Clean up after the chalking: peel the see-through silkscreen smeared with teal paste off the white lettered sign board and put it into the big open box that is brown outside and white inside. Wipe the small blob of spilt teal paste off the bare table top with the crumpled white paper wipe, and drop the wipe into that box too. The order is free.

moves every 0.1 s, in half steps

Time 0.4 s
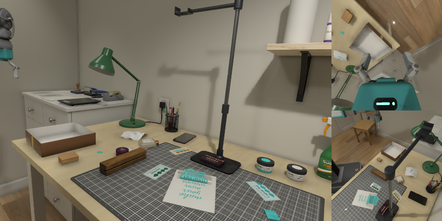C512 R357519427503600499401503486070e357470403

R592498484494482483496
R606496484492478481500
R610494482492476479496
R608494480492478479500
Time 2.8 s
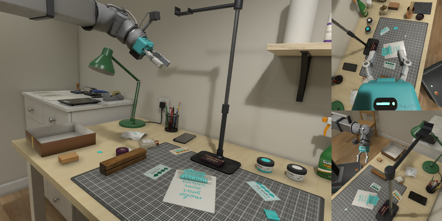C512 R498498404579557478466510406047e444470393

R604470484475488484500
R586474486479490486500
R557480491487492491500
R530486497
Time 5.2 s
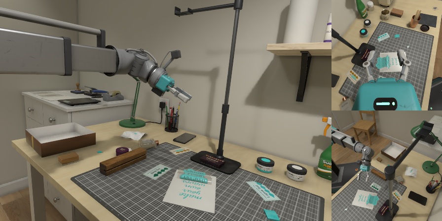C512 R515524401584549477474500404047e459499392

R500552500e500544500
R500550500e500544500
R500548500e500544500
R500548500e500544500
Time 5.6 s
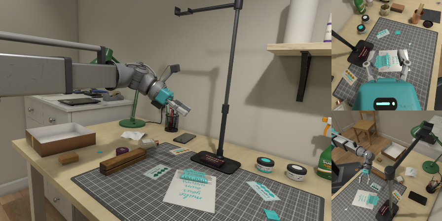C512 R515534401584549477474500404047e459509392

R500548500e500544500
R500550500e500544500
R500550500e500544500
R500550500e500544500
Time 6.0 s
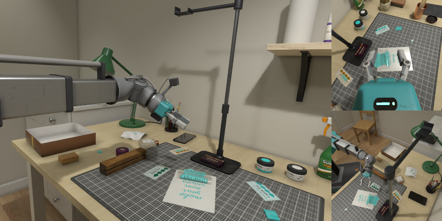C512 R515544401584549477474500404047e459519392

R500548500e500544500
R500552500e500544500
R500550500e500544500
R500550498e500544500
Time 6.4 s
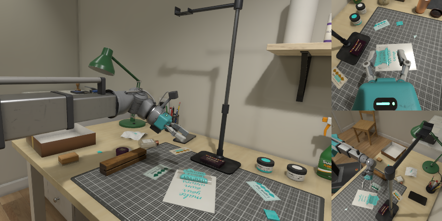C512 R515554401584549477474500404047e459529392

R500550500e500544500
R500550500e500544500
R500548500e500544500
R498550500e500544500
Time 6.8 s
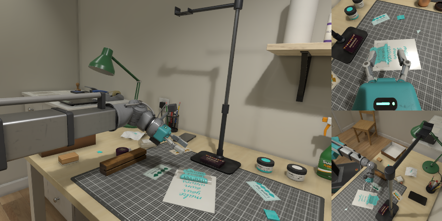C512 R515564401584549477474500404047e459539392

R500550500e500544500
R500548500e500544500
R500544500e500544500
R500538500e498544502
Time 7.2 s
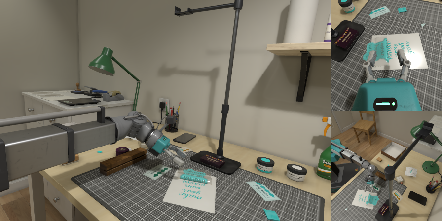C512 R515574401585548477474500404047e459549392

R500530500e498536500
R500520500e498524500
R500512500e500512500
hold
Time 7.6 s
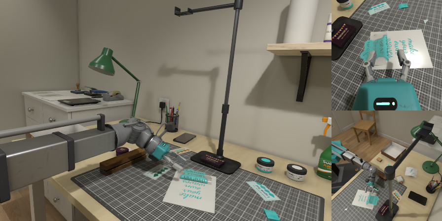C512 R515578401585547477474500404047e459555392

hold
hold
R500504500500500502500
R500510502501500506500
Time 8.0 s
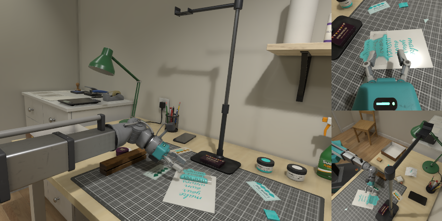C512 R515579402584548477474500404047e459555392

R498518504503500510500
R498522504505500514500
R500524502504500516500
R500522502504500516500
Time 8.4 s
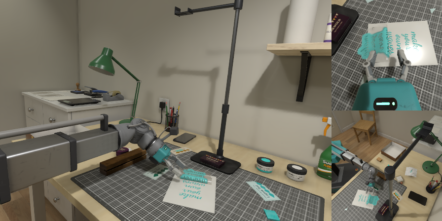C512 R515583402579558478474500404047e461555393

R498522502505500514500
R498522500505500514500
R500516500503500512500
R500510500501500508500
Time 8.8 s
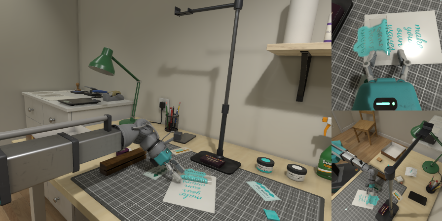C512 R514587402573566480474500404047e463555392

hold
hold
R500500500500500500460
R500500500500500500460
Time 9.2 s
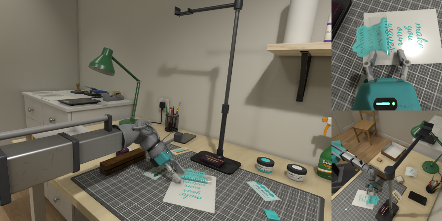C512 R514587402572566480474500404044e464555392

R500500500500500500460
R500500500500500500460
hold
hold
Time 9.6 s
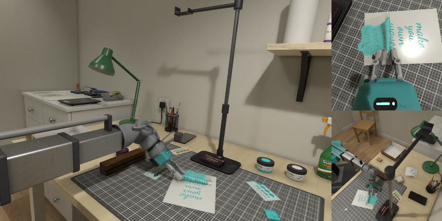C512 R514587402572566480474500404013e464555392

hold
hold
hold
hold
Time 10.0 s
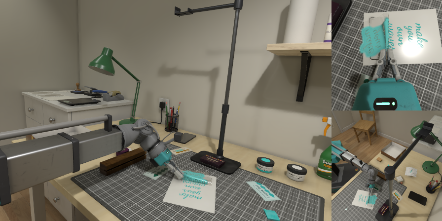C512 R514587402572566480474500404001e464555392

hold
hold
R502496500500500496500
R504490502499500492500
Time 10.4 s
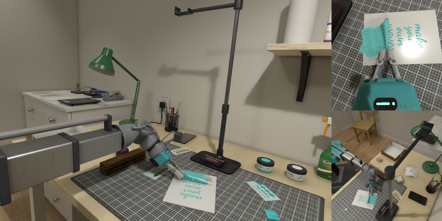C512 R515587402573565480474500404001e464555392

R505482507495500487500
R505476509496500484500
R505474507496500482500
R505474507496500482500
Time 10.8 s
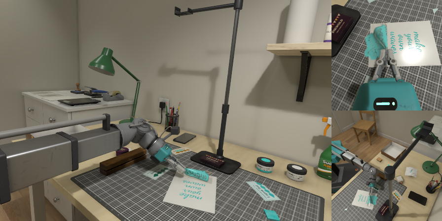C512 R516582404580555478474500404001e462555394

R507474507496500484500
R505476507496500484500
R504482504497500488500
R504488502497500492500
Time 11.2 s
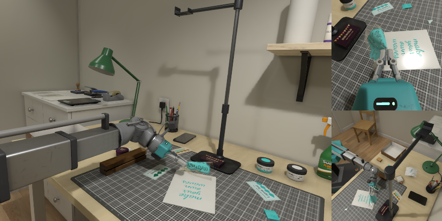C512 R517578405585546477474500404001e460555396

hold
hold
hold
R500498500
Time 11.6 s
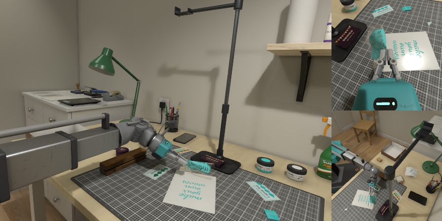C512 R517577405586545477474500404001e461555396

R500492500e500492500
R500478500e500478500
R498462500e500464500
R498450500e498456500
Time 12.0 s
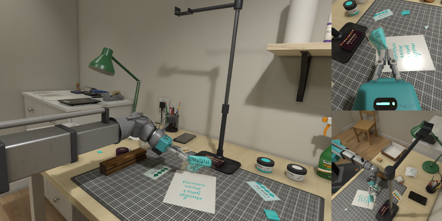C512 R517571405586545476474500404001e460551396

R500442500e498456500
R502444500e498456500
R500448500e500456500
R500450500e500456500
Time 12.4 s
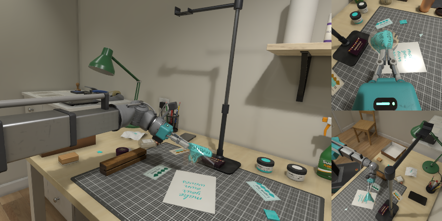C512 R517561405587544476474500404001e460540396

R500450500e500456500
R500450500e500456500
R500450498e500456500
R500454498e500456500
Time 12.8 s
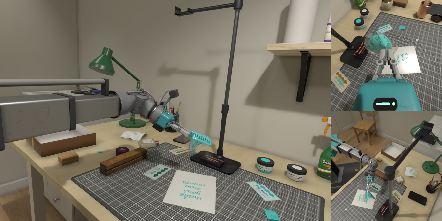C512 R517551405587544476474500404001e460530396

R500462500e502456500
R500476500e502472500
R500492500
hold
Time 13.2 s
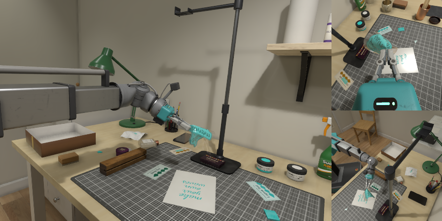C512 R517547405586545477474500404001e460524396

hold
hold
hold
hold
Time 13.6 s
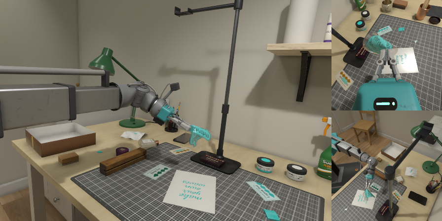C512 R517547405586545476474500404001e460525396

hold
R479500508500494500500
R456502518500488502500
R429502528502482502500
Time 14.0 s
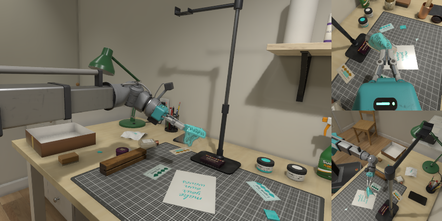C512 R510547408587546482480500402001e456524396

R412504536502478502500
R404504539500476502500
R406504539500474504500
R406504537500474504500
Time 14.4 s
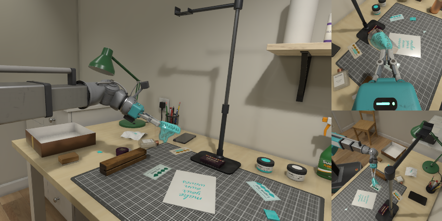C512 R490548416588548498498500400001e437524395

R404504539500474504500
R404504539500474504500
R404504539502474504500
R404504539500474504500
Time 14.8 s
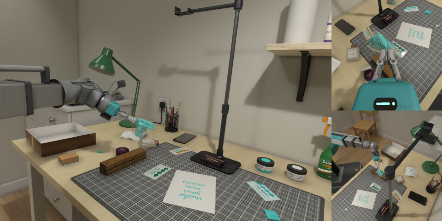C512 R468549425586549515517500401001e419524394

R404504539500474502500
R404504539500474502500
R404504539500472502500
R404504541500472502500
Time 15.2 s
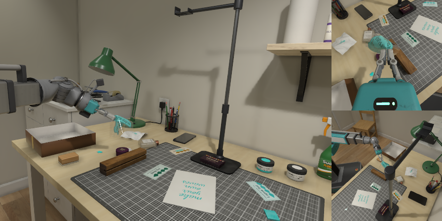C512 R447549433580551531536500407001e403524394

R402502541500472502500
R402502539500472502500
R404502539500472502500
R404502539500470502500
